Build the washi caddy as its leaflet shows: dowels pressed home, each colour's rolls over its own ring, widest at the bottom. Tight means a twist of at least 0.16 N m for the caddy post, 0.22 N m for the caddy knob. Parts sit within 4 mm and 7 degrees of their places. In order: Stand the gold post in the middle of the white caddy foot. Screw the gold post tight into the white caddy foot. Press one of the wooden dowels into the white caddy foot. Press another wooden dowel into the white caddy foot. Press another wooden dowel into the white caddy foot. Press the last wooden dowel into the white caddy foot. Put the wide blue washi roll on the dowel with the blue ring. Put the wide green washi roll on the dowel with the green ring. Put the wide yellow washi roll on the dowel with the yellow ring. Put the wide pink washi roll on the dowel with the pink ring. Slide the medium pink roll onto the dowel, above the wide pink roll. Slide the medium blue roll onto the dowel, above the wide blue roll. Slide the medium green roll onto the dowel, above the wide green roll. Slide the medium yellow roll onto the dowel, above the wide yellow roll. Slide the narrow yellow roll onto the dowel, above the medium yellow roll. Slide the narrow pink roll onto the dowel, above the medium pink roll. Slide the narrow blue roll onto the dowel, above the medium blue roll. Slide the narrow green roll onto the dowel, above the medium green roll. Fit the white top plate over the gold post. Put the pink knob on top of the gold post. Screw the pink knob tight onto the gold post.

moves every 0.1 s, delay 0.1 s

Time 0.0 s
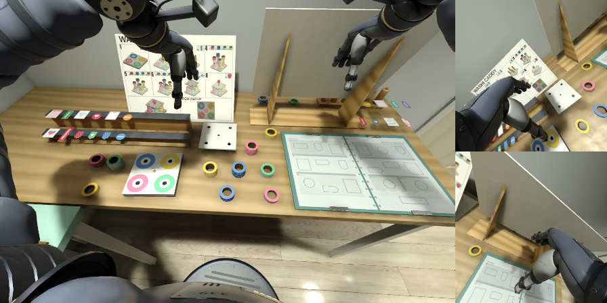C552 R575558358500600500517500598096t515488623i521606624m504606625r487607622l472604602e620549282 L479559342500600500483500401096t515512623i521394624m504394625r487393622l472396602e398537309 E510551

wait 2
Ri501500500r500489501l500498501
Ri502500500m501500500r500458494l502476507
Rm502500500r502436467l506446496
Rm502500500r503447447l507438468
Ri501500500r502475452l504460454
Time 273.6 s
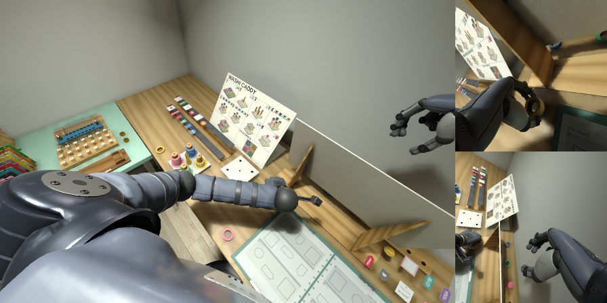C552 R600573313500600500491500600035t515522624i524572625m507571625r490540566l478539560e636547220 L551672328500600500487500401038t515480624i524428625m506428625r490460560l479460554e468619310 E530552

L453479524500502500500t500489498m500506498l500499498e452487520
L446480527500503500500i499505499r500499498e443483518
L445482527500504500500t501488497i499506499r500499499e441478514
L446483527500507500500t501488498l500499499e440472511
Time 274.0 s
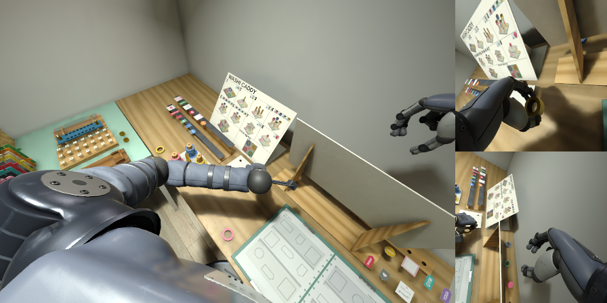C552 R600572313500600500491500600035t515522624i524572625m507571625r490540566l478539560e636547219 L531663338500600500483500401037t515480624i524428625m506428625r490459557l479459551e448614318 E530552

L447484527500510500500r499499499e439465508
L446485528500509500500r499499499e441461504
L445486528499506500500e445459500
L444486528499504500500e450457495
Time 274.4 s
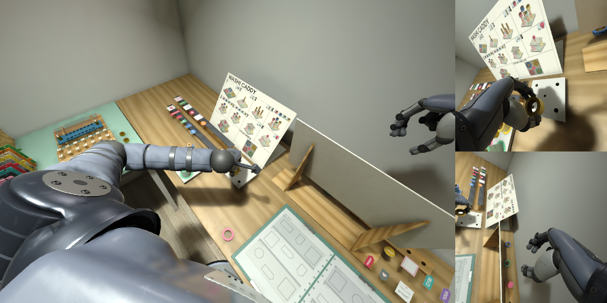C552 R600573313500600500491500600035t515522624i524572625m507571625r490540566l478539560e636547219 L507656350500600501471501404037t515480624i524428625m506428625r490458556l478458551e422599321 E530552

L444486529500503500500e454455492
L445486529500503500500
L447488528500502500500
L456493523500501500500
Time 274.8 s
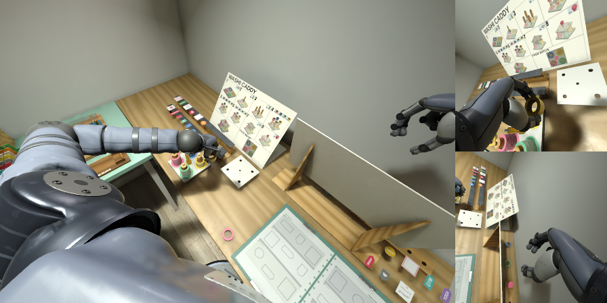C552 R600572313500600500491500600035t515522624i524572625m507571625r490540566l478539560e636547220 L483650363500600500466500406037t515480624i524428625m506428625r490458556l478458551e402580318 E530552

L468499516
L483501509
hold
L500500500
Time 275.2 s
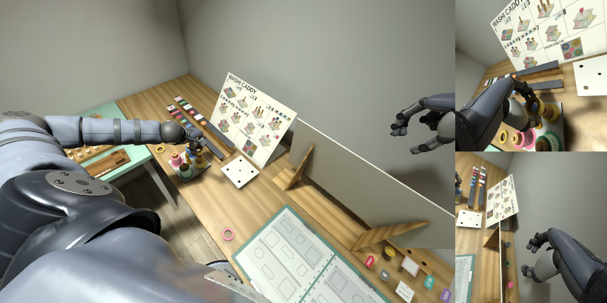C552 R600572313501600500491500600035t515522624i524572625m507571625r490540566l478539560e636547220 L471649369500600500466500406037t515480624i524428625m506428625r490458556l478458551e395570314 E530552

hold
L500502499
L500511499
L500520500
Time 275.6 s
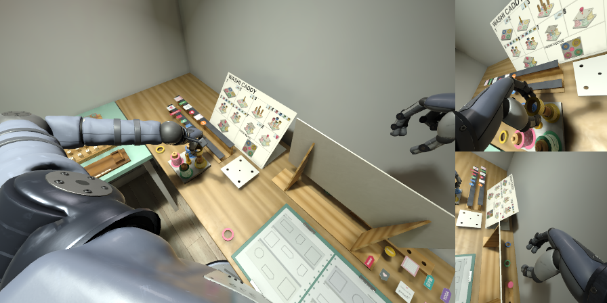C552 R600572313501600500491500600035t515522624i524572625m507571625r490540566l478539560e636547220 L471651369500600500466500406037t515480624i524428625m506428625r490458556l478458551e395571314 E530552

L500526500
L500528500
L500525500
L500520500t500491498i500504499m500504499r500499500
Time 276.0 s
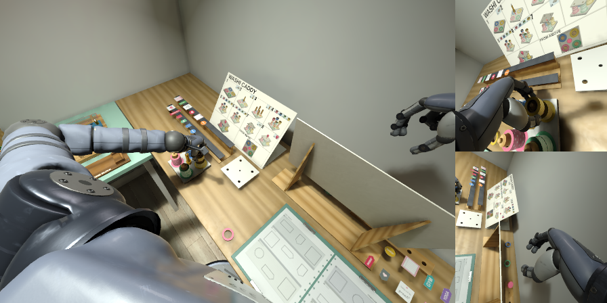C552 R600572313500600500491500600035t515522624i524572625m507571625r490540566l478539560e636546219 L471663368500600500466500406037t515480624i524428625m506428625r490458556l478458551e397577315 E530552

L500511500t500497500i500501500m500502500
Lt500501500i500499500m500499500r500501500
Lt500502500i500498500m500498500r500501500
Lt500503500i500496500m500496500
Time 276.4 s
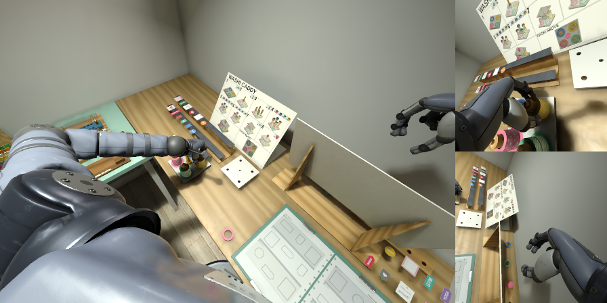C552 R600572313501600500491500600035t515522624i524572625m507571625r490540566l478539560e636547220 L471666368500600500466500406040t515482624i524427625m506427625r490458556l478458551e398579315 E530552

Lt500504500i500496500m500496500
Lt500505500i500494500m500493500r500500503l500502504
Li500495500m500495500r500501504l500501503
Lr500501508l501502506
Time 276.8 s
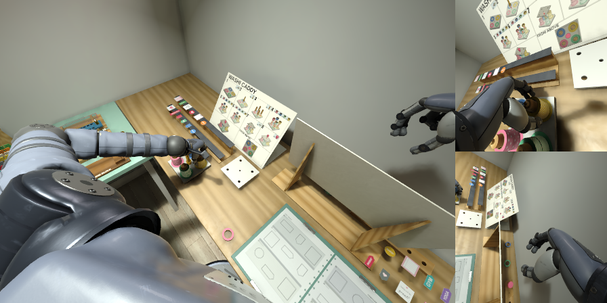C552 R600572313501600500491500600035t515522624i524572625m507571625r490540566l478539560e636547220 L471666368500600500466500406050t515486624i524422625m506421625r490459558l478459552e398579315 E530552

Ll500501503
Ll500500503
Lr500500502l500500502
Lr500500502
hold
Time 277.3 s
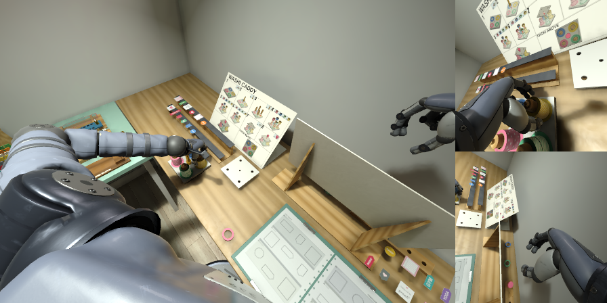C552 R600572313501600500491500600035t515522624i524572625m507571625r490540566l478539560e636547220 L471666369500600500466500406053t515488624i524420625m506419625r490460566l478460558e398579315 E530552

Ll501500501
L500498500
L500487500
L499474500l500501501
L496468502500501500500
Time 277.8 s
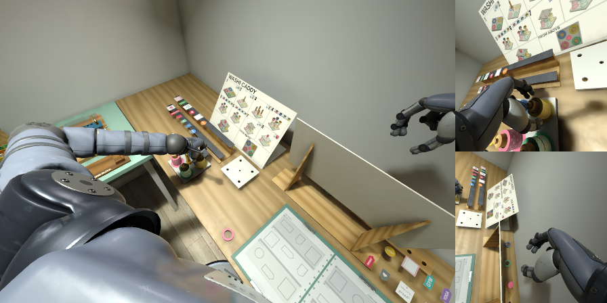C552 R600572313500600500491500600035t515522624i524572625m507571625r490540566l478539560e636546219 L471662369500600500466500406053t515488624i524420625m506419625r490460566l479460559e397578315 E530552

L488469505
L473479511
L458489518
L448496523500501500500
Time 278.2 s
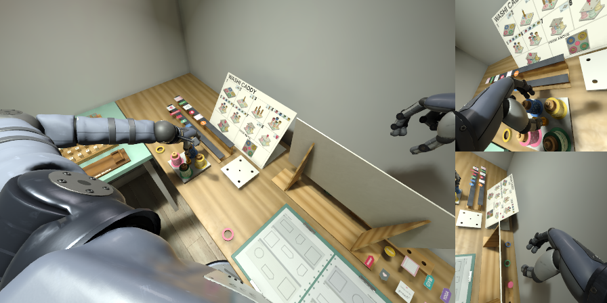C552 R600572313500600500491500600035t515522624i524572625m507571625r490540566l478539560e636547220 L459650374500600500465500406053t515488624i524420625m506419625r490460566l478461560e391564312 E530552

L442499524
L440501525500501500500
L442503525500501500500
L451507521
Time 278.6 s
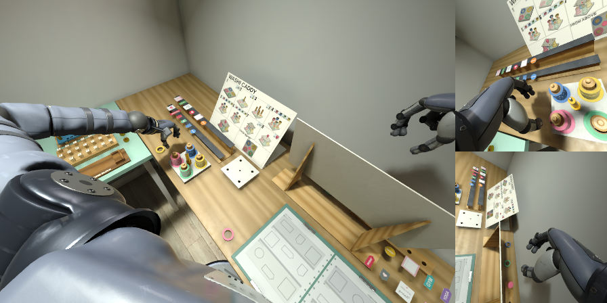C552 R600572313500600500491500600035t515522624i524572625m507571625r490540566l478539560e636547220 L437651383500600500463500407053t515488624i524420625m506419625r490460566l478461560e388557309 E530552

L460511517
L466514515500501500500
L471514513
L478513509
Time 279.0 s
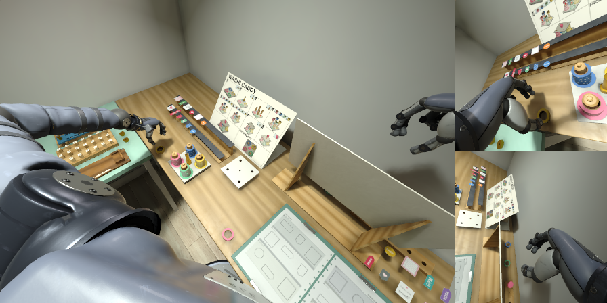C552 R600572313500600500491500600035t515522624i524572625m507571625r490540566l478539560e636546219 L419656391500600500463500407053t515488624i524420625m506419625r490460566l478461560e389560309 E530552

L488507505
hold
hold
hold
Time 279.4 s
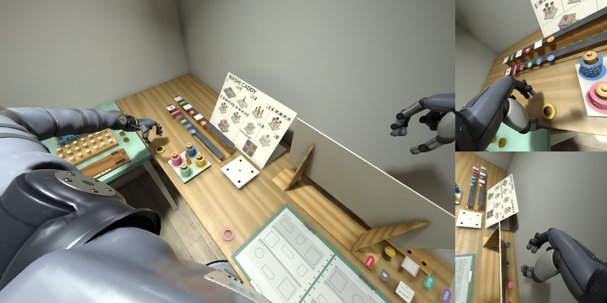C552 R600572313501600500491500600035t515522624i524572625m507571625r490540566l478539560e636547219 L416658392500600500463500407053t515488624i524420625m506419625r490460566l478461560e389562310 E530552

hold
L501514500
L501527500
L501534500e510524507
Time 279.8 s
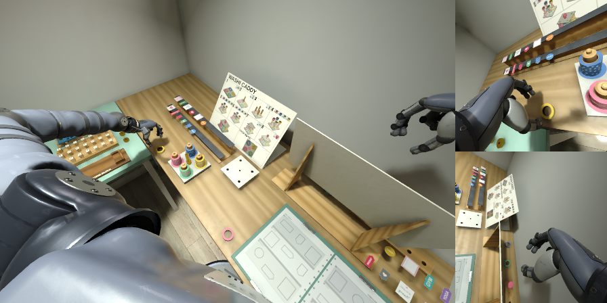C552 R600572313501600500491500600035t515522624i524572625m507571625r490540566l478539560e636547220 L416664392500600500462500407053t515488624i524420625m506419625r490460566l478461560e391566311 E530552

L500535501t500499500
L501532501t501495500i499503500m500503500r500500499l500500499
L499527499t500497500i500502500m500502500r500501500l501500500
L499515499t500496500i500502500m500503500r500500499
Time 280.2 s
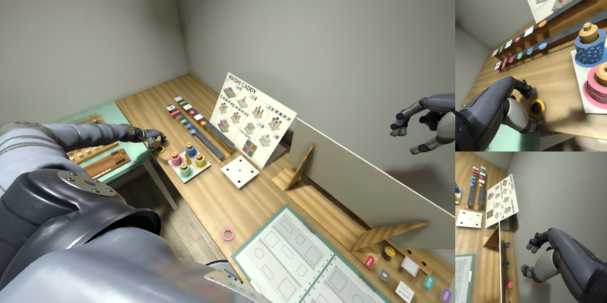C552 R600572313501600500491500600035t515522624i524572625m507571625r490540566l478539560e636547219 L416678392500600500462500407049t515485624i524421625m506421625r490460566l478461559e395577312 E530552

Lt500501500m500501500r500500501
Lt500501500
Lt500501500
L500500500
Lr500500499
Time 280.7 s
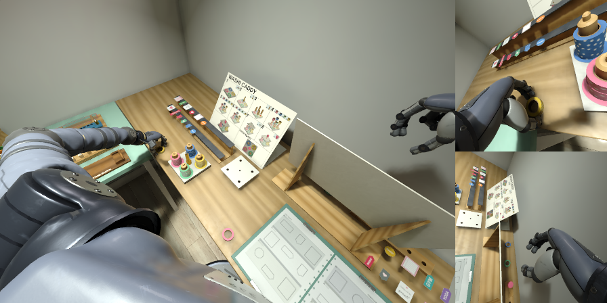C552 R600572313500600500491500600035t515522624i524572625m507571625r490540566l478539560e636547220 L416679392500600500463500407048t515485624i524422625m506422625r490460567l479461560e396579312 E530552

Lt500495500i500505500m500505500
hold
Lt500495500i500505500m500505500
Lt500496500i500505500m500505500
Lt500501500i500502500m500501500
Lt500496499m500502499
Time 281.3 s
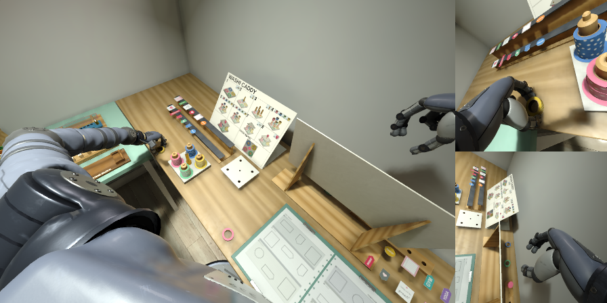C552 R600572313500600500491500600035t515522624i524572625m507571625r490540566l478539560e636547220 L416679392500600500463500407039t515481625i524427626m506427626r490460566l479461559e396579312 E530552

Lt501491498i499503499m500503498r500500497l500499498
Lt501487498i499504499m500505498l500500497
Li499505499r500500497
Li499506499m500506499r500500497l501500497
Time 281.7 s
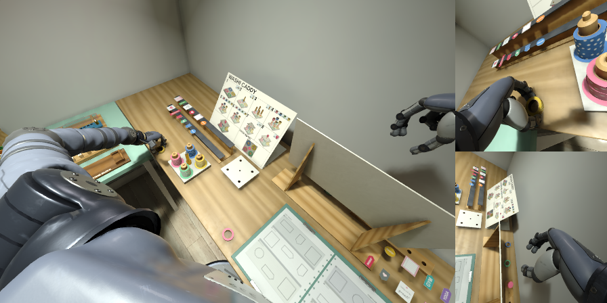C552 R600572313501600500491500600035t515522624i524572625m507571625r490540566l478539560e636547219 L416679392500600500463500407038t515480624i524427625m506428625r490460563l479461557e396579312 E530552

L500494500r500500497
L501483500l501499498
L505472499t500489498r500500497l500500498
L513464495
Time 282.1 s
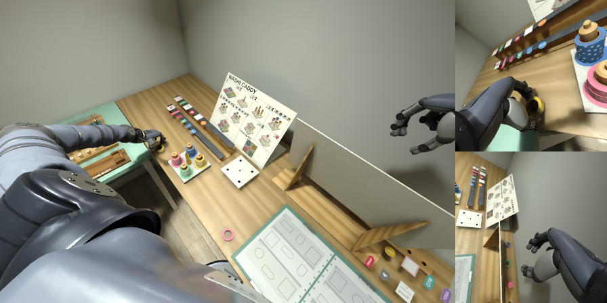C552 R600572313501600500491500600035t515522624i524572625m507571625r490540566l478539560e636547219 L417672392500600500463500407037t515480624i523427625m506428625r490460560l479460554e394572312 E530552

L519464490r500499497l500500498
L523468488
L525472488
L529471488r500499499l500499499
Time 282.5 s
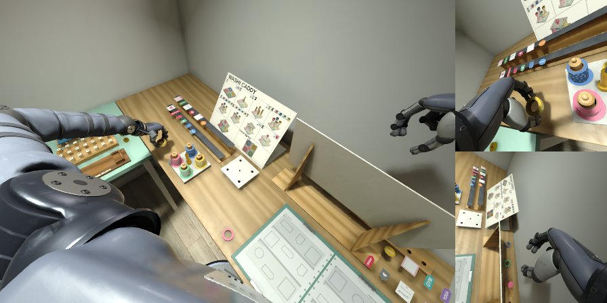C552 R600572313501600500491500600035t515522624i524572625m507571625r490540566l478539560e636547220 L425660389500600500462500407037t515480624i523427625m506428625r490459558l479460552e390562311 E530552

L534467485
L539467483
L543474481r499499499l500499499
L546485480
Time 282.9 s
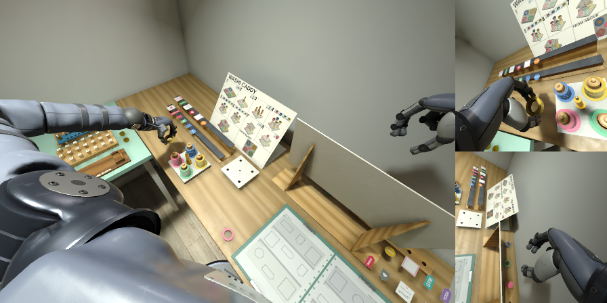C552 R600572313501600500491500600035t515522624i524572625m507571625r490540566l478539560e636547220 L440646382500600500463500407037t515480624i523427625m506428625r490459557l479459552e387555308 E530552

L547495480
L547506480
L545514480
L538516483
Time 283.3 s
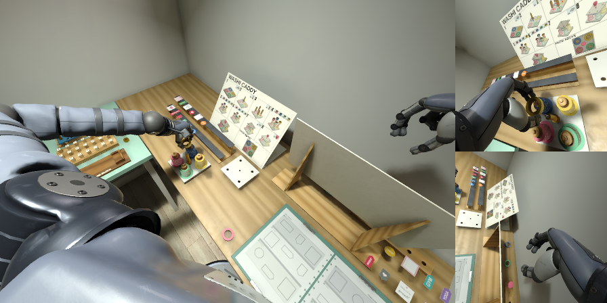C552 R600572313501600500491500600035t515522624i524572625m507571625r490540566l478539560e636547219 L463646372500600500463500407037t515480624i523427625m506428625r490458556l478459551e391562312 E530552

L527514488500501500500
L516510493
hold
L500501499
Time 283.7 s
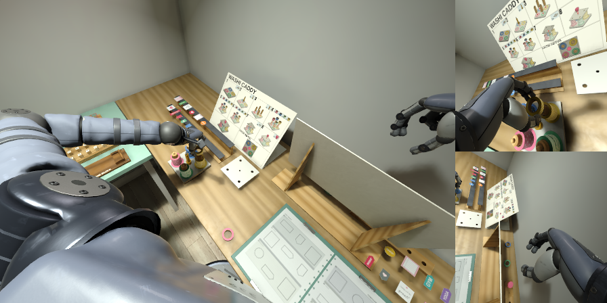C552 R600572313500600500491500600035t515522624i524572625m507571625r490540566l478539560e636547220 L471651368500600500462500408037t515480624i523427625m506428625r490458556l478459551e395569315 E530552

hold
hold
L500511499e503502503
L499522499
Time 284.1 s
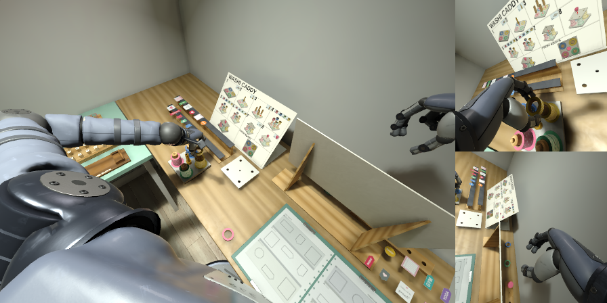C552 R600572313501600500491500600035t515522624i524572625m507571625r490540566l478539560e636547220 L471651368500600500462500408037t515480624i523427625m506428625r490458556l478459551e395569315 E530552

L499525501
L499522500t500492499i500504500m500504499r500499500
L500512500t500497500i500501500m500501500
L500504499t500501500i500499500m500499500r500501500
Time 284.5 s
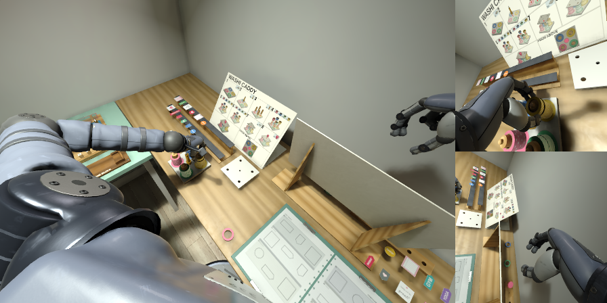C552 R600572313501600500491500600035t515522624i524572625m507571625r490540566l478539560e636547219 L471661368500600500462500408038t515480624i524427626m506428625r490457556l478459551e397573316 E530552

L500500500t500502500i500498500m500498500r500501500
Lt500503500i500497500m500497500
Lt500504500i500496500m500496500
Lt500505500i500494500m500493500r500500503l500500503
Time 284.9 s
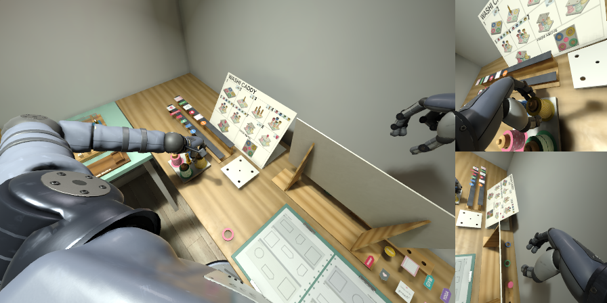C552 R600572313500600500491500600035t515522624i524572625m507571625r490540566l478539560e636547220 L470662368500600500462500408043t515483624i524425626m506425626r490458556l478459551e397573316 E530552

Lr500501504l500501503
Lr500501508l501502506
Ll500501503
hold
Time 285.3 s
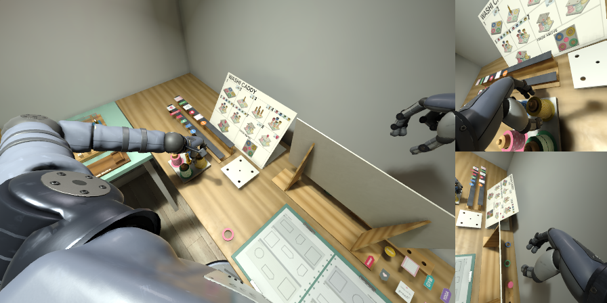C552 R600572313501600500491500600035t515522624i524572625m507571625r490540566l478539560e636547220 L471662368500600500462500408053t515487624i524419626m506419626r490460562l478460555e397573316 E530552

Lr500500502l500500502
hold
Lr500500501
Ll501500502
L500498500
L500488499
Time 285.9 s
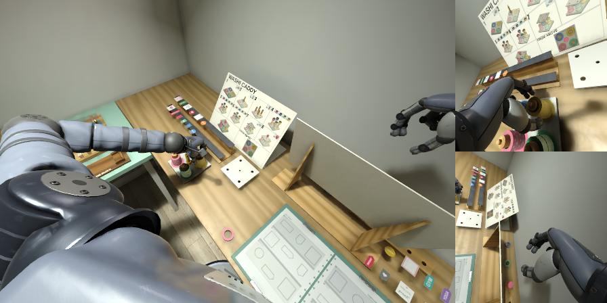C552 R600572313501600500491500600035t515522624i524572625m507571625r490540566l478539560e636547220 L471661368500600500462500408053t515487624i524419626m506419626r490459566l479461559e397573316 E530552

L501478498500501500500
L503476492500506500500
L506481483500513500500
L512490471500524500500
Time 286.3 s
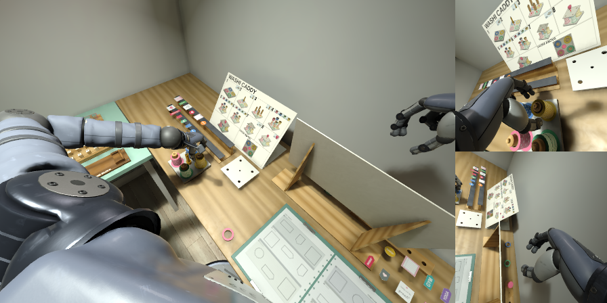C552 R600572313500600500491500600035t515522624i524572625m507571625r490540566l478539560e636547220 L471653366500600501456500410053t515487624i524419626m506419626r490459566l479460559e395569315 E530552

L516499461499535500500
L517503456499540500500
L518505454499542499500
L518505456500540499500
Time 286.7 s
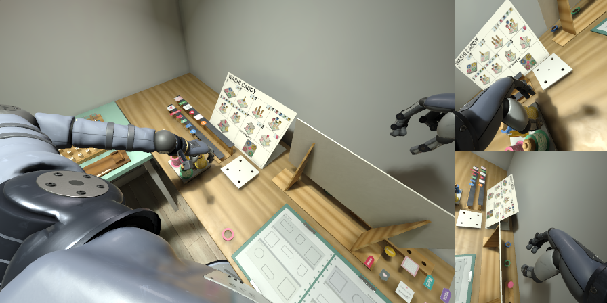C552 R600572313500600500491500600035t515522624i524572625m507571625r490540566l478539560e636547220 L478652349499600500417499444053t515487624i524419626m506419626r490459566l479460559e392565313 E530552

L517504459500538499500
L517505458499538500500e509505510
L518505457499540500500e513509513
L519505456500541500500e517514515
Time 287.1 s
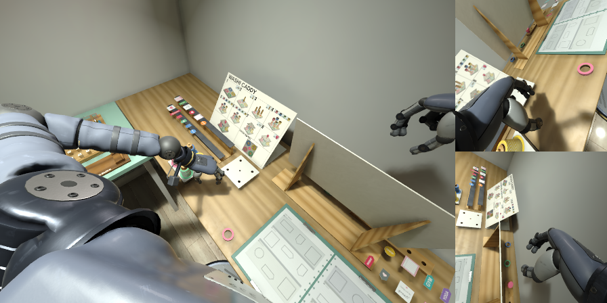C552 R600572313501600500491500600035t515522624i524572625m507571625r490540566l478539560e636547220 L486655330500600500400500500053t515487624i524419626m506419626r490459566l479460559e394566315 E530552

L519505453499542500500
L519505453499543500500
L519505453499543500500
L518505455500541500500
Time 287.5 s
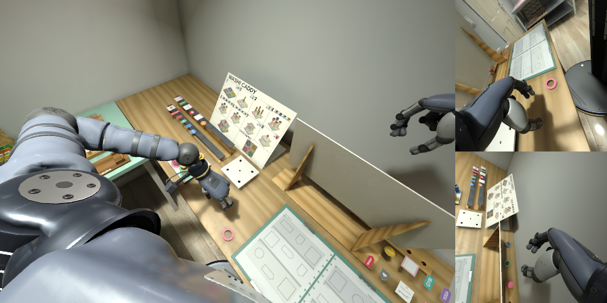C552 R600572313501600500491500600035t515522624i524572625m507571625r490540566l478539560e636547220 L494657310500600500420500560053t515487624i524419626m506419626r490459566l479460559e403573322 E530552

L517504457500539500500e542522520
L515503464500533500500
L511502475500524500500
L505502486499513501500
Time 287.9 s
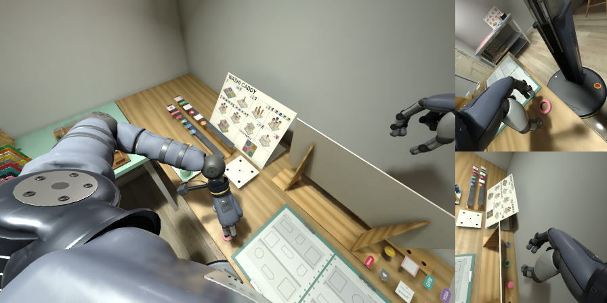C552 R600572313501600500491500600035t515522624i524572625m507571625r490540566l478539560e636547219 L501658293501600501462500592053t515487624i524419626m506419626r490459566l479460559e420583330 E530552

L502501494499505500500
L500500499500501500500
hold
hold
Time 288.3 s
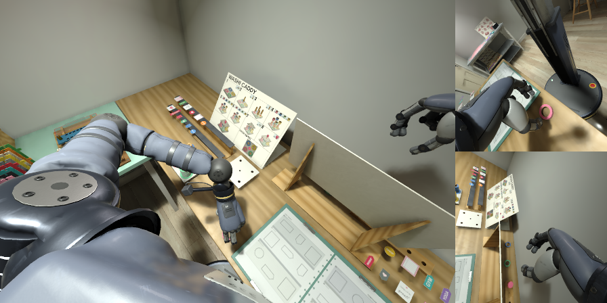C552 R600572313501600500491500600035t515522624i524572625m507571625r490540566l478539560e636547220 L502659291500600500470500595053t515487624i524419626m506419626r490459566l479460559e425586332 E530552

L502507500
L505518499
L505527499
L502534500t500499500i500501500m500501500
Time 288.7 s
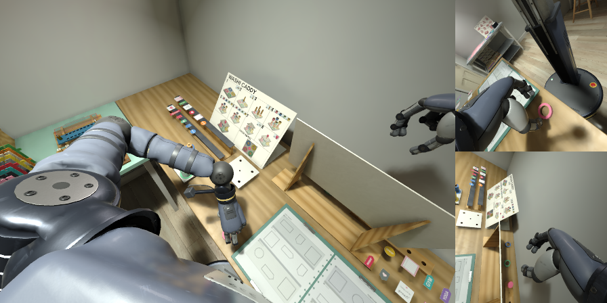C552 R600572313500600500491500600035t515522624i524572625m507571625r490540566l478539560e636547220 L503664291500600500469500595053t515487624i524419626m506419626r490459566l479460559e427588332 E530552

L500535500t500497500m500502500
L500531499t501492499i500504499m500504499r500500498l500500499
L500521499t500497500i500501500m500502500r500501500l500501500
L499509500t500494499i500504499m500504499r500500499l500500499
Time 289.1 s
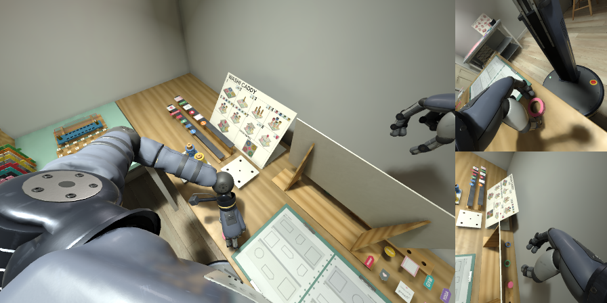C552 R600572313501600500491500600035t515522624i524572625m507571625r490540566l478539560e636547219 L503678290500600500469500595046t515483624i524422625m506421625r490459565l479460559e430594329 E530552

Lt500503500i500500501m500500501r500500501l500500501
L500499500m500499500
hold
Lm500499500
